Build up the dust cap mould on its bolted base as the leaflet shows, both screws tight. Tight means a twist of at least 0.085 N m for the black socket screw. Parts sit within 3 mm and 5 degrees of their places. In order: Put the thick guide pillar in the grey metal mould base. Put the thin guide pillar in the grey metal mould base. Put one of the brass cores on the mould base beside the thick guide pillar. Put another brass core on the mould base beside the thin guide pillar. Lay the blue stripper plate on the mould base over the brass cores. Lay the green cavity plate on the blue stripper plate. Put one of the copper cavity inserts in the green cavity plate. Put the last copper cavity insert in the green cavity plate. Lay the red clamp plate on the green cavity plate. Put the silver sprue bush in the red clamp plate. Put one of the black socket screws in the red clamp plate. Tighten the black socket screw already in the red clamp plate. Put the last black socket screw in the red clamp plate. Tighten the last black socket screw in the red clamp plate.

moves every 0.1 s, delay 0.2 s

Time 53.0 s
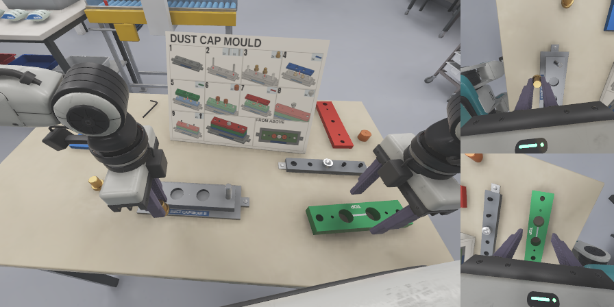C551 R571604297500600500509500400078e633536255 L465599298499600499493501600021e395516277

L532502520501508499500e531504517
L521507513e519505510
L510510507
L503507503
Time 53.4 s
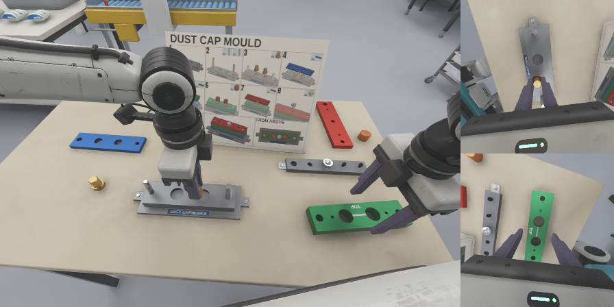C551 R570604297500600500509500400078e633536255 L479601307500600500505500600021e409518285

hold
L499500500500501500500
hold
hold
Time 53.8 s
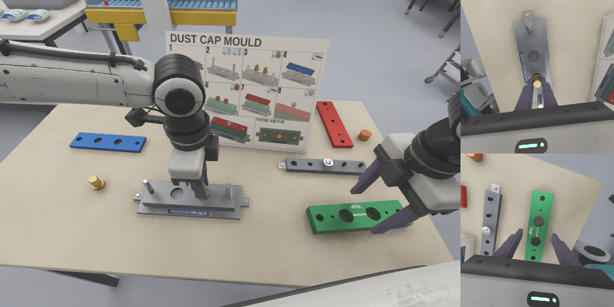C551 R571604297500600500509500400078e633536255 L480602307500600500505500600021e410519286

L500500500
L500501500
L500502500
L499503500
L499504500
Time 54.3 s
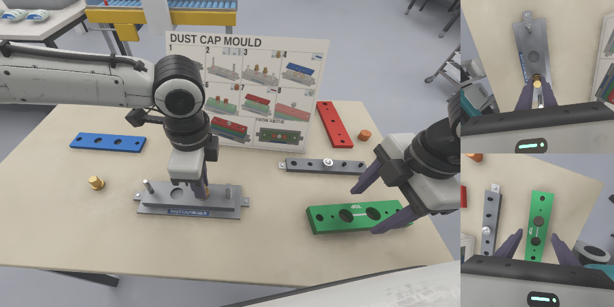C551 R571604297500600500509500400078e633536255 L480603307500600500505500600021e410519286

L500504500
L500504500
L500504501
L500504500
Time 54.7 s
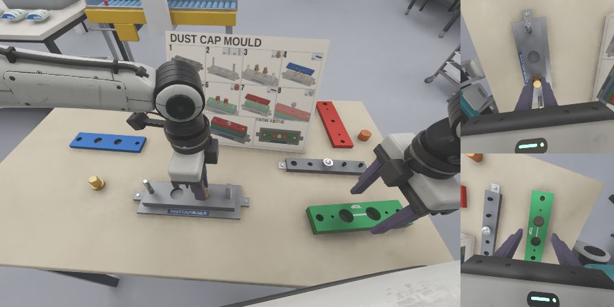C551 R571604297500600500509500400078e633536255 L480605307500600500505500600021e410520286

L500504500
L500504500
hold
hold
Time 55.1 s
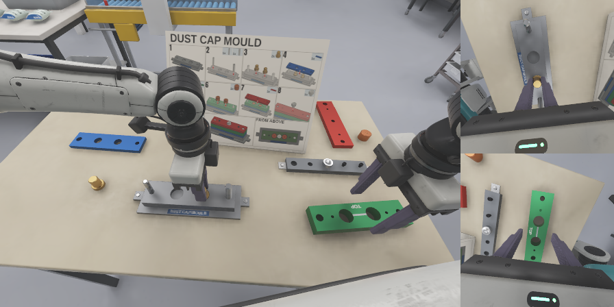C551 R571604297500600500509500400078e633536255 L480607308500600500505500600021e410521286

L500501500500500500513
hold
hold
hold
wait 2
